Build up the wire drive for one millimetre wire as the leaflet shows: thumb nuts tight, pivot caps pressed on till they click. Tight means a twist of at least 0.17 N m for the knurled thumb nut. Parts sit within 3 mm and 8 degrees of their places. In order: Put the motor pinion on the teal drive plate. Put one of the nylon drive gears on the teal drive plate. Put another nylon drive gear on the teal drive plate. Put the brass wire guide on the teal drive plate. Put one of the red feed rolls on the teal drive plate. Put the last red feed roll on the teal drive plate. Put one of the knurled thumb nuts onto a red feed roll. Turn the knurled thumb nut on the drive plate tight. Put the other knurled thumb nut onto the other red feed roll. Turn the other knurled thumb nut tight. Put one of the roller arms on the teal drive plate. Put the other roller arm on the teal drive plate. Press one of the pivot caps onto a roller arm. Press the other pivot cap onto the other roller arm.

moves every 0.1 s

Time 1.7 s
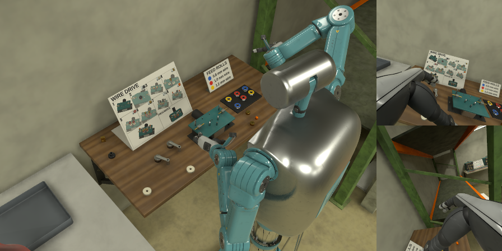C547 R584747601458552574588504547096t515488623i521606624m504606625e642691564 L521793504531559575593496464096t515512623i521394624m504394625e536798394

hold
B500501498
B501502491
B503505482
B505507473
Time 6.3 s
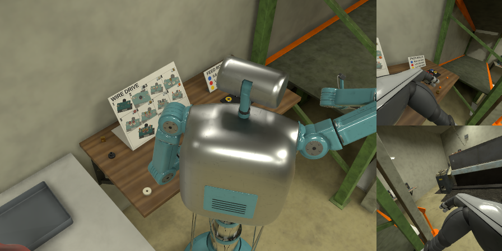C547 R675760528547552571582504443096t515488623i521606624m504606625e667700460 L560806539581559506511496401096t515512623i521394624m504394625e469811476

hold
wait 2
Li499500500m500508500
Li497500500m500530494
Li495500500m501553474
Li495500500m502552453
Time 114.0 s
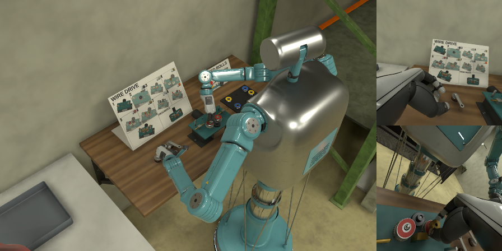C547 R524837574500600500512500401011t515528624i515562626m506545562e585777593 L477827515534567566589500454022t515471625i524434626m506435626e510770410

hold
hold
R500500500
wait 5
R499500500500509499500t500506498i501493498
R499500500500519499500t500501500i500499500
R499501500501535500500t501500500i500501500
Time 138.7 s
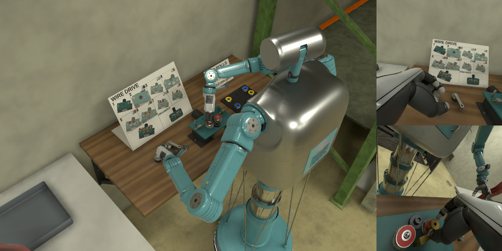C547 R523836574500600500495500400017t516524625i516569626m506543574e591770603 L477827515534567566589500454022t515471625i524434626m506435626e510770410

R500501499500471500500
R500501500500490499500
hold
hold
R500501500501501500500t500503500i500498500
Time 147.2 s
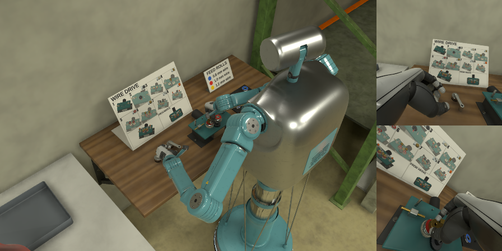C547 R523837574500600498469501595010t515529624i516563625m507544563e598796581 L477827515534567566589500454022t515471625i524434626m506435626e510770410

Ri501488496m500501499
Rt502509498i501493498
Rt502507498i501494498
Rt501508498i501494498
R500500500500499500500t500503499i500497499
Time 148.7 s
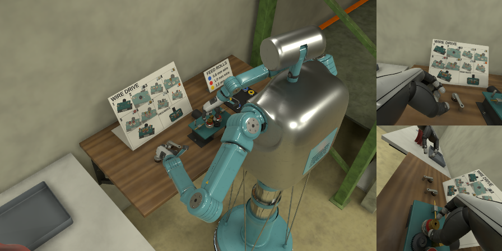C547 R524836574501600501403501474017t515525624i515569625m507544569e612778610 L477827515534567566589500454022t515471625i524434626m506435626e510770410

R500499501499455500500m499501503
R499499502499458500500m500500502
R499499501499458500500m500500502
R499499500498455500500
R499499499499452500500m500500502
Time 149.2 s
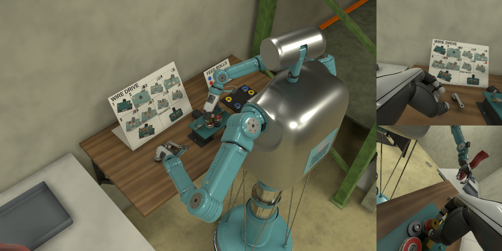C547 R524836575501600501451501413018t515524624i515569625m506544572e602770611 L477827515534567566589500454022t515471625i524434626m506435626e510770410

R499501499499448500500
R499502499500445500500
R500501499499460500500m500499501
R500500499500482500500
hold
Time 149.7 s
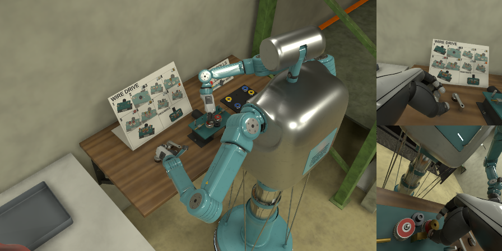C547 R523836574500600499512499401017t515524624i515569625m506543574e584769598 L477827515534567566589500454022t515471625i524434626m506435626e510770410

hold
hold
R499501500t500503500i500496500
R499502500501501499500t500504500
R500502501501504499500i500496500
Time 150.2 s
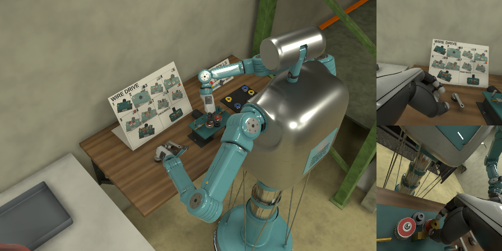C547 R523837574501600500511500401013t515527624i515566625m506543574e584769597 L477827515534567566589500454022t515471625i524434626m506435626e510770410

R500501500501509500500t500503500i500496500
R500501501501528501500t500499500i500499500e527503522
R500501501500546501500t501505499i501494498m500500499
R502500501499551501500t501510497i501489496m500500497
R502500501499548501500t502513496i502485495
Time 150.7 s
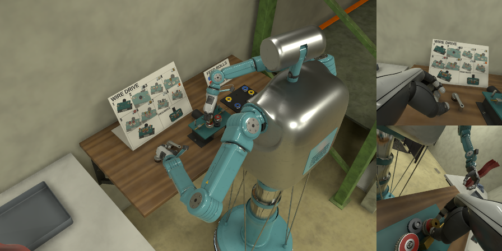C547 R523837574501600501450501413009t514530623i515565625m506543572e598770608 L477827515534567566589500454022t515471625i524434626m506435626e510769410

R501500501500545500500m500500497
R500499500500543500500i502485496m500500497e526507508
R501499499500543501500t502511497m500500497e526522498
R501499500500545501500m500500497
R500499500500549501500m500500497
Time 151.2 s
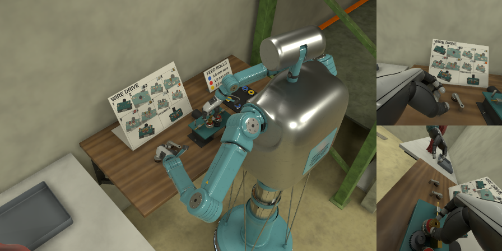C547 R524837574502600501403502474009t514531623i515565625m507543568e611777610 L477827515534567566589500454022t515471625i524434626m506435626e510770410

R500500500501552501500
R500499500501556501500m500500497
R500499500501559501500
R500499500501561501500e476526458
R500499501502561501500t502512497m500501498
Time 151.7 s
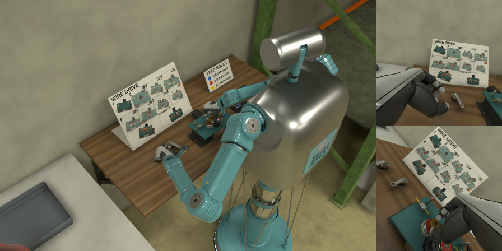C547 R524837574501600499428501569009t515530623i515564625m507543565e608793594 L477827515534567566589500454022t515471625i524434626m506435626e510770410

R499499501502560500500e463512453
R500499500501553500500e464503461
R500499499501532500500
hold
hold
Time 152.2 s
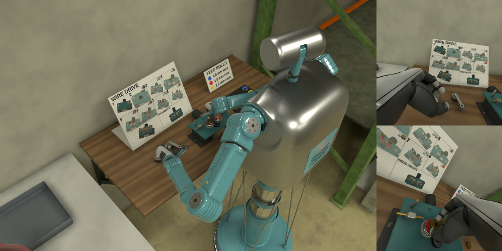C547 R523837574500600500479500598010t514529624i515563625m507544563e596796578 L477827515534567566589500454022t515471625i524434626m506435626e510770410

R500499500t502511497i502490497m500501499
Rt501506499i501495499
Rt501505499i501496499
Rm500500501
R500498500
hold
Rt501507498i500493498
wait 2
R500499500500499500500t501505499i501496499
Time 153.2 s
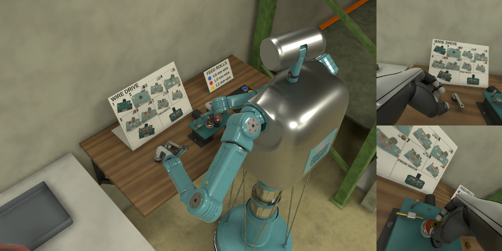C547 R523837574500600500479500598011t514529624i515564625m507545563e596796578 L477827515534567566589500454022t515471625i524434626m506435626e510769410

R500498500500494500500t500501500i500499500
R500498501500474500500t500499500i500501500
R500497501499453500500t500498500i500501500e529492541
R501499501499442500500t500498500i500502500
R501500500499440500500t500497500i500503500e533479548
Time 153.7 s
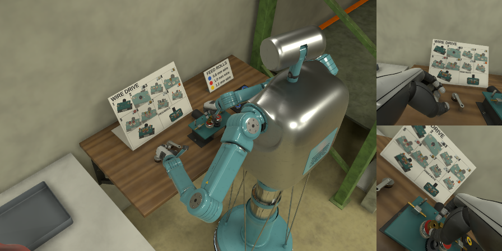C547 R523836575500600500430500571014t514527624i515565625m507545563e605793592 L477827515534567566589500454022t515471625i524434626m506435626e510769410

R501500499499440500500i500503500m500498503
R501500499499440500500i500503500m500500506
R501500500499444500500m500500506e508464533
R500500501499449500500m499500506
R500499501499453500500m500499504
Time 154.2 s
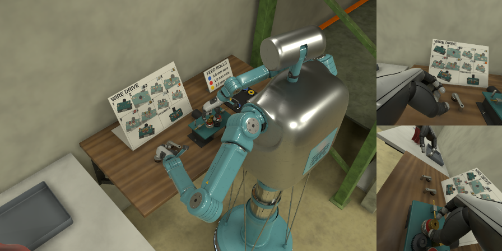C547 R524836574501600501403501477018t514525624i515569625m507544570e611777610 L477826515534567566589500454022t515471625i524434626m506435626e510770410

R499499502499457500500m500499504
R499499502499459500500m500500502
R499500501499457500500m500500502
R499499500499454500500
R499499499499451500500t501500500
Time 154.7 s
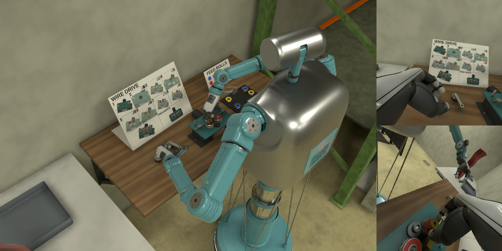C547 R524836575500600501447501415017t514525624i515570625m507543574e601770610 L477827515534567566589500454022t515471625i524434626m506435626e510770410

R500501499499447500500
R500502499500448500500
R500501499500466499500
hold
hold
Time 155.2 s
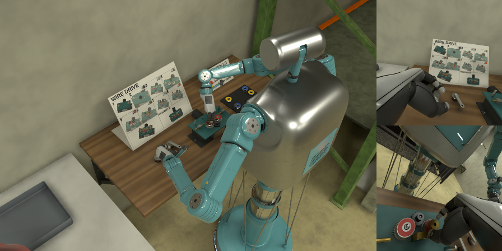C547 R523836574500600499511499401017t515525624i515570625m507543574e584768598 L477827515534567566589500454022t515471625i524434626m506435626e510770410

hold
hold
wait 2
R500501500
hold
hold
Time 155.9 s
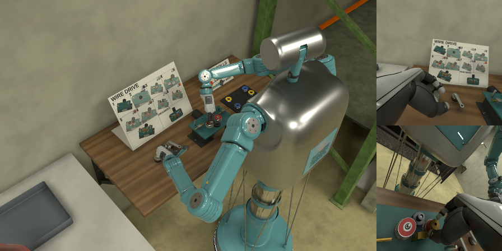C547 R524836574500600500511500401017t515525624i515570625m507543574e584768598 L477827515534567566589500454022t515471625i524434626m506435626e510770410

Rt500499501i500499500
R500501499500500501500t500504500i500495500
R500501499500501501500
R500500500500504500500t500505500i500495500
R500499500500509500500t500501500i500498500
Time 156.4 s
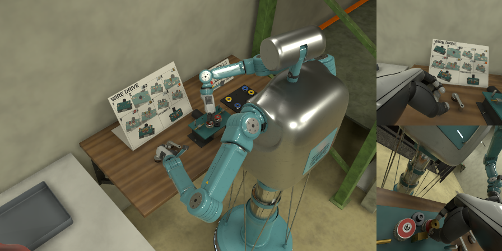C547 R523837574500600500507500400012t515528624i515566626m507543574e585769598 L477827515534567566589500454022t515471625i524434626m506435626e510770410

R500500500500528500500t500506499i501493498m500500499e527503521
R500501501500546500500t501512496i502488496m500500497
R502500501500552501500t501515495i502485495
R501500501499550501500t503514496m500500497
R501500500499547501500i502485495m500500497e534507513
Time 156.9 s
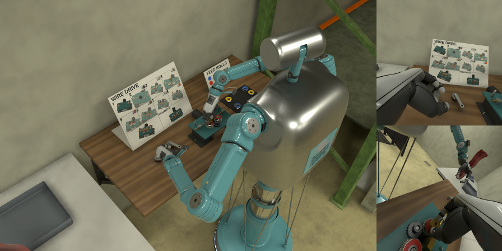C547 R523837574500600501435501424009t514530623i515564625m507544571e602771610 L477827515534567566589500454022t515471625i524434626m506435626e510770410

R501500500499545501500m500500497e529513505
R501500500499544501500m500500497
R501500499500545500500
R500500499500547500500m500500497
R500500500500551501500
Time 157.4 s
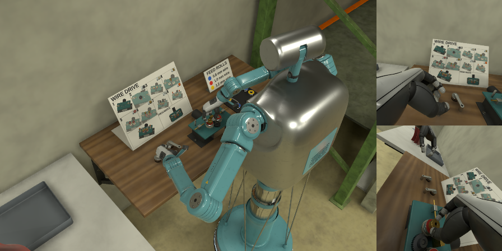C547 R523837574500600500400500495009t514530624i516564625m507544566e613780609 L477827515534567566589500454022t515471625i524434626m506435626e510770410

R500499500500555501500m500500497
R500499500500559500500
R500499500501560500500
R500499499501560500500t504513496m500501498
R500499499501560500500e463513451
